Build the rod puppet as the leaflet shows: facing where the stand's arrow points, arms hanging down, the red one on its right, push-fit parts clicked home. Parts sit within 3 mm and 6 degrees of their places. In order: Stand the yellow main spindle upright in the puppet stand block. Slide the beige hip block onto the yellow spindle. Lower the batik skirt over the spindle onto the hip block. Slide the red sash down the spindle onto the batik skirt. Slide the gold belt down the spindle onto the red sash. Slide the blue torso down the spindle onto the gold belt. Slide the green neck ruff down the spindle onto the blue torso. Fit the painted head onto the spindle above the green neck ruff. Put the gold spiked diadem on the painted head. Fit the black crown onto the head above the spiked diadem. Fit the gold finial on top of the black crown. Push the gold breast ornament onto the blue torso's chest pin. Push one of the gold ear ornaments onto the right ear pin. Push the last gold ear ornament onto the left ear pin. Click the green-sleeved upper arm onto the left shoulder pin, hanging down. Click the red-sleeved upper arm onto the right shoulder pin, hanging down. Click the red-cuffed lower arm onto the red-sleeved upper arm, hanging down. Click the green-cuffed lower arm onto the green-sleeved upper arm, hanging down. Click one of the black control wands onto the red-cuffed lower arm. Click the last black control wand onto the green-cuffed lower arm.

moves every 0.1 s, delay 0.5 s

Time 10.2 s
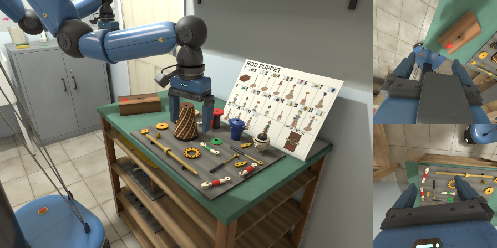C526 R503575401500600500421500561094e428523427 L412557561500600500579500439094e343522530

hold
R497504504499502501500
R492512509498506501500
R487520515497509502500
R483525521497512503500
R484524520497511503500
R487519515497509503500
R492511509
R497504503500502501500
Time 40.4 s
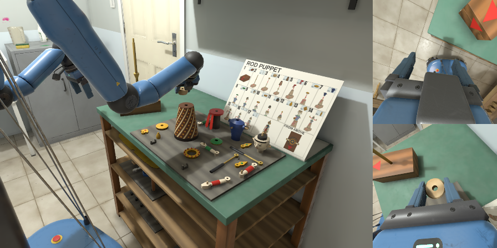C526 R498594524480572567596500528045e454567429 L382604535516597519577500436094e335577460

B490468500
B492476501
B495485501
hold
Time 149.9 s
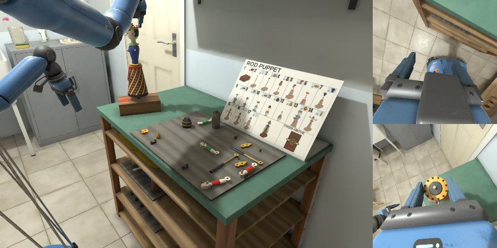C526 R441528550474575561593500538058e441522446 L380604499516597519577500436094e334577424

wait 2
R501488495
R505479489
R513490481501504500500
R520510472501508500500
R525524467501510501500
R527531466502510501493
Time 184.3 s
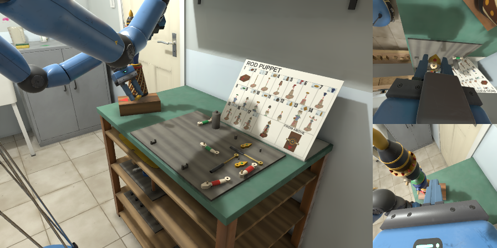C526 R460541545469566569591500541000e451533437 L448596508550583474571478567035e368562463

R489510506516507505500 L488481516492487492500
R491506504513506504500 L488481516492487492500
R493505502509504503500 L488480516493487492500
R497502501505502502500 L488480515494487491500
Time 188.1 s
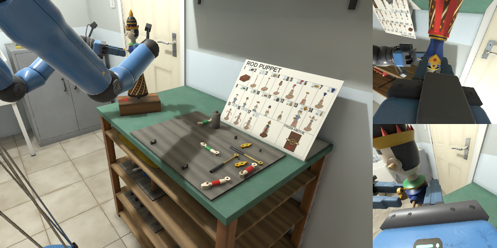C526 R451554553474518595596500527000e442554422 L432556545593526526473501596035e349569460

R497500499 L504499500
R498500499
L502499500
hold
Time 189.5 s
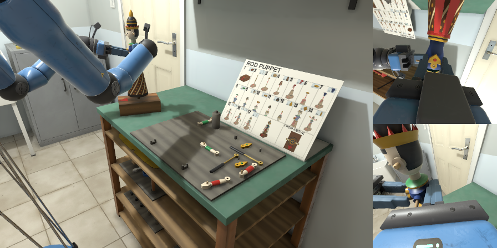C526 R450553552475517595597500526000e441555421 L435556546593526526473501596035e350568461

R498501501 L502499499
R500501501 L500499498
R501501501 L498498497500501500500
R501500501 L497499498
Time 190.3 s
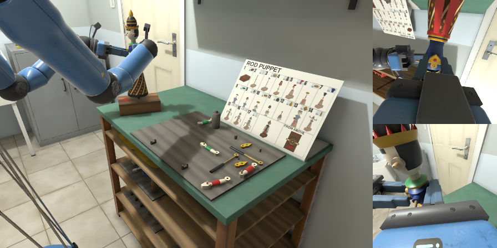C526 R450554552474518595596500527000e441555421 L435556546593526526473501596035e350568461

hold
hold
R499498498
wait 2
R499499499
hold
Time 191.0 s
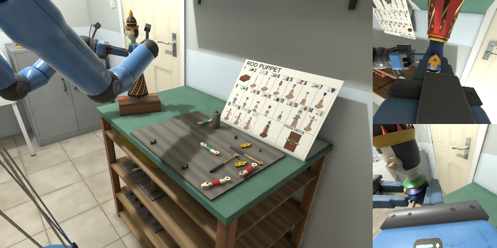C526 R450554553473518595596500527000e441554421 L435556546593527526473501596035e350568461

hold
L499499498500500500512
R501499500 L501499499
hold
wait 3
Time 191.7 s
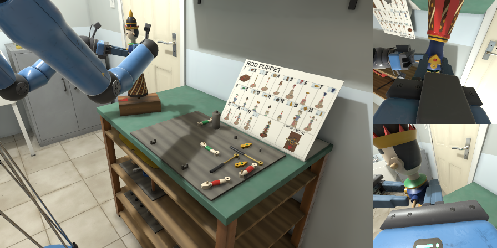C526 R450554552473518595596500527000e441555421 L435556546593527526473501596035e350568461

hold
hold
hold
hold
hold
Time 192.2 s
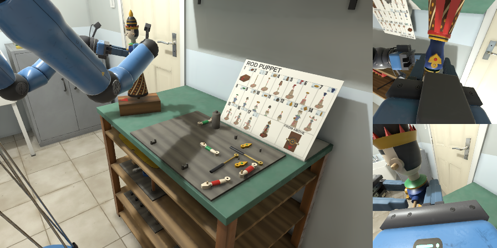C526 R450553553473518595596500527000e442554421 L435556545593527526473501596047e350568461

R500500500
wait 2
R507498490 L489500495500501500500
R515497480499501500500 L480501488500502501500
R524501474496503499500 L488506476499506505500
R533505470494505498500 L501510465498511509500
R540508468492507498500 L508513460498514511500
R544510468490509498500 L511515461499515511500
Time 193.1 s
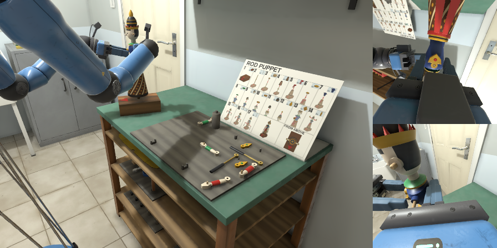C526 R451553552473518595596500527000e442554422 L435556545593527526473501596047e350568462

R544511468489509499500 L513515463499515512500
R543511467489509499500 L514513467500514512500
R544510466490509499500 L516512471501514512500
R544510466490509499500 L518512473501514513500
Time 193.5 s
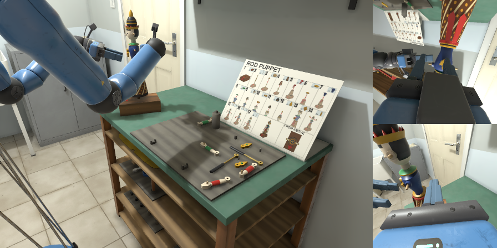C526 R463555540480525595598500521000e444559414 L431560533592535514485501599047e348570458

R544510466489509499500 L521512476501513513500
R544510467489509500500 L522511480502512513500
R544510466489509501500 L522511483503513513500
R544510466489508501500 L522510486504513513500
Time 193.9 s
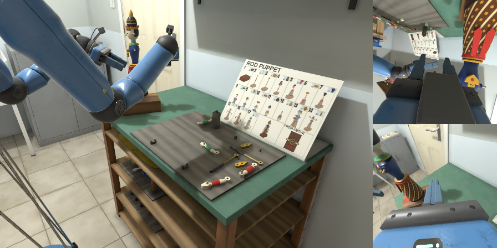C526 R482559525493540591600500507000e448563407 L437566518586552495506500600047e351570457

R543510466489508501500 L519508489504513512500
R542510465489509501500 L516507491504514511500
R543509465490509501500 L514506493505515509500
R543509465490509502500 L512505495505515508500
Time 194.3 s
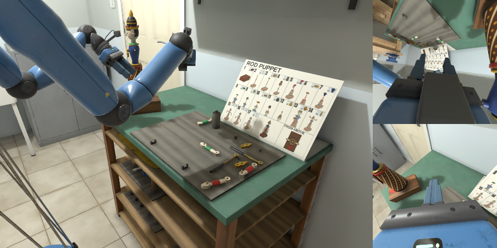C526 R502564510505554584600500494000e452563403 L446572508571568481526500597047e360566460

R542510465490509503500 L509504497505515508500
R542509465490509503500 L508503499505516507500
R542509465489509503500 L507502500505516506500
R542508465489509503500 L505502501506516506500
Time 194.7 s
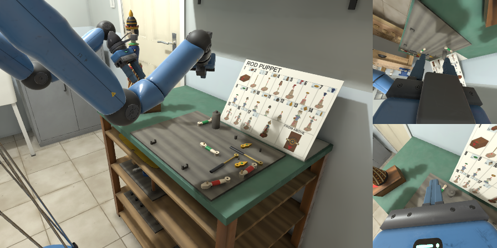C526 R521569494514567573598500481000e459561400 L454575503553580472546501589047e371559465

R541508465490509503500 L504502502506517505500
R538508467491508504500 L504501503506517504500
R530506474493507503500 L503500504506516504500
R520504482495505502500 L503500504506516504500
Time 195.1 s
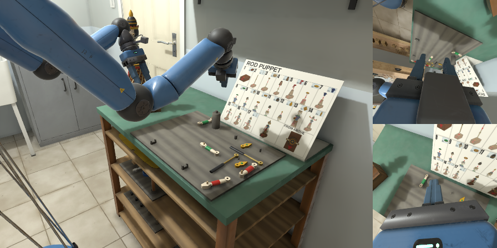C526 R540573478520578559595501467000e468558399 L458577502536588468566500575047e380552469

R510502491 L503501504506516503500
L503501504506515503500
L502500503505512502500
L502499502504508501500
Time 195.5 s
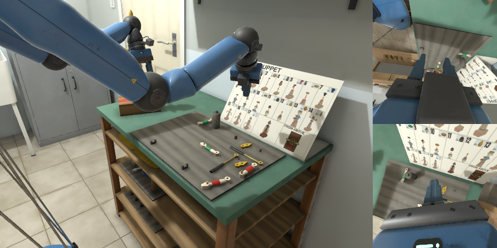C526 R558577463522587545590501456000e478550398 L460578503521593469583500556047e388544471

L501500501502504500500
hold
hold
hold
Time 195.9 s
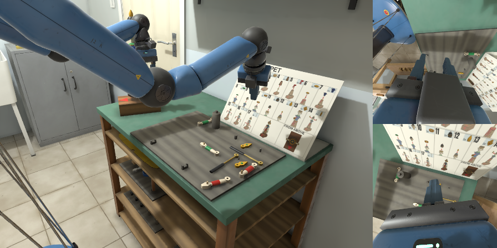C526 R561578460522588541588500453000e482547397 L462579505509596473594501535047e394537472

B501501497
R500499499 B504502488
B509503475
B515504463
B519506452
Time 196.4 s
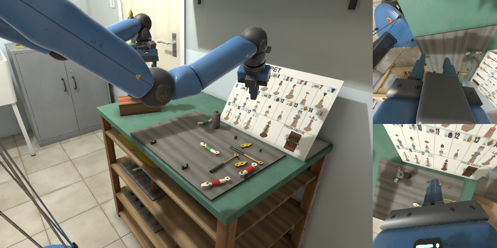C526 R561578460522588541588500453000e482547397 L462579505508597475596500529047e395535472

B523507443
B526507435
B527507429
B528508426
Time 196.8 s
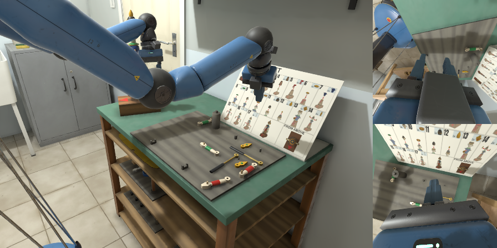C526 R566577452524588540586500448000e483547395 L469578503507597475597500524047e399535473

B528508426
B528508428
B526507432
B524507439
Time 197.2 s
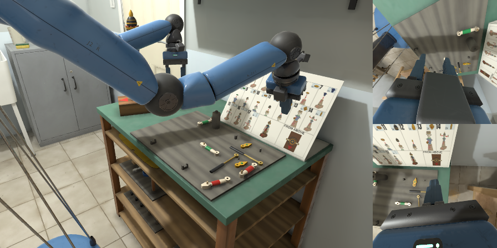C526 R580578425531588535575500433000e488547385 L495579492502597474600500506047e419535475

B520506448
B516505458
B511504469
B507502482
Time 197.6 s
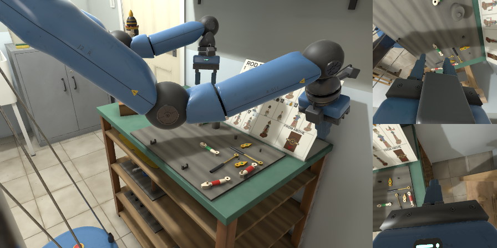C526 R590578388538588527558500418000e491547369 L522579473496597474599500484047e444535473

hold
hold
hold
hold
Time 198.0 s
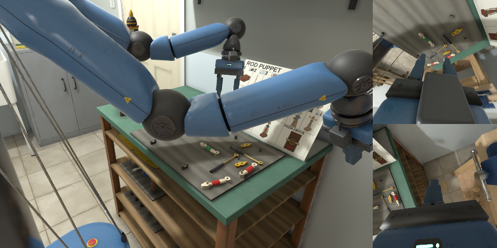C526 R592578362542588521545500411000e491547358 L537579457492597475595500469047e462535468

hold
hold
R500501500 L500501500
R500505500e500505500 L500505500e500505500
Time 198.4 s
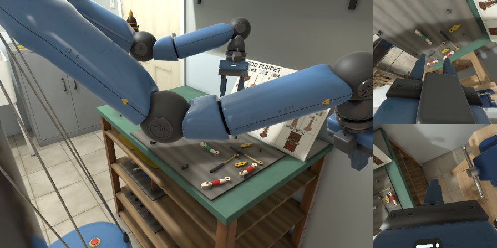C526 R592578359542588520543500410000e491547356 L539579454491597476594500467047e465535467

R499511500e500513500 L499511500e500513500
R499518500e500519500 L500518500e500519500
R500524500e499521500 L500524500e500521500
R501525500e499521500 L500525500e499521500
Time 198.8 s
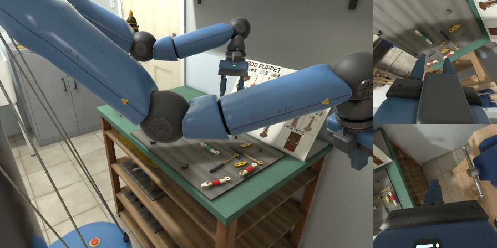C526 R592578359542588520543500410000e491547356 L539579454492597476594500467047e465535467

R500521500e500520500 L500521500e500520500
R499519500e500520500 L500519500e500520500
R499520500e500521500 L499520500e500520500
R499520500e500520500 L499520500e500520500
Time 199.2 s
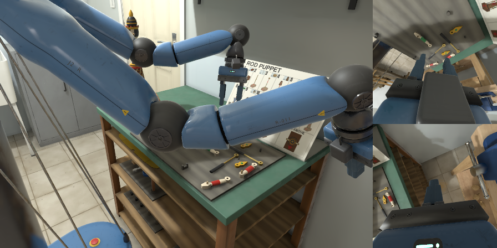C526 R592584359542588520543500410000e490552356 L539586454492597476594500467047e465540467

R500519500e500520500 L500519500e500519500
R500519500e500520500 L500519500e500520500
R500519500e500520500 L500519500e500520500
R500519500e500520500 L500519500e500520500
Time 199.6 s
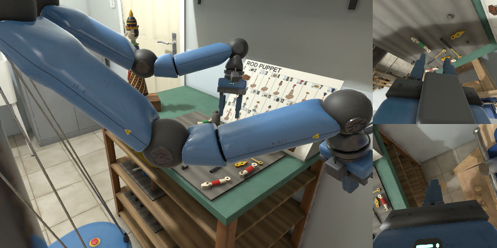C526 R592594359542588520543500410000e490562356 L539596454491597476594500467047e465550467

R500517500e501520500 L500517500e500520500
R499513500e501519500 L500513500e501519500
R499506500 L500506500
hold
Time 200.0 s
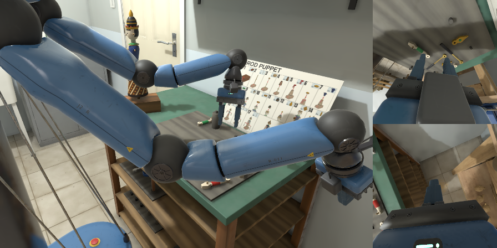C526 R592603359542588520543500410000e490571356 L539605454491597476594500467047e465559467

hold
hold
hold
L500500500501504500500
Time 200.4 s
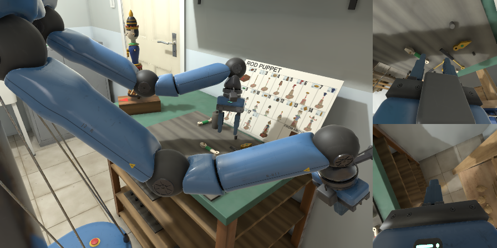C526 R592610359542588520543500410000e490579356 L539611454492597476594500467047e465567467

L500500500501509500500
L499500500501514500500
L499501500502517500500
L500501501503518499500
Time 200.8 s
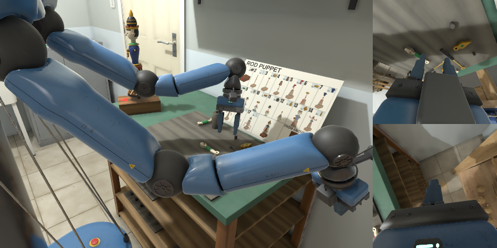C526 R592610359542588520543500410000e490580356 L539611454492597476594500467047e465568467

L500500501502519499500
L500501500502519499500
L500500500502518499500
L500500501502518499500
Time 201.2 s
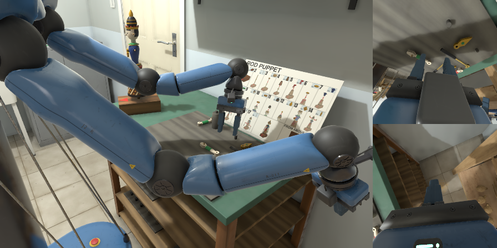C526 R592610359542588520543500410000e490580356 L539612454488597479588501452047e466566466

L501501501502519498500
L501501500502519498500
L501500500502518498500
L501500501502518498500
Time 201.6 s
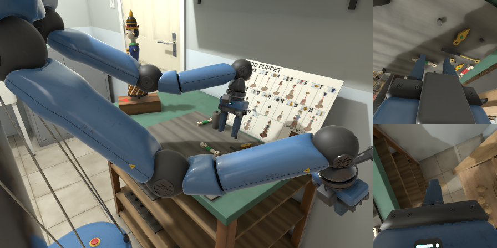C526 R592610359542588520543500410000e490580356 L539612455484598486570501429047e469562464

L501500501502518498500
L501500501501519498500
L501501500501519498500
L501501500501518498500
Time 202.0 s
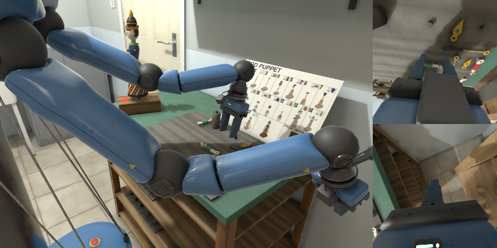C526 R592610359542588520543500410000e490580356 L539612455484598494547502412047e469560462

L501500500501518498500
L501500500501519498500
L502501500501519498500
L502501500501518498500
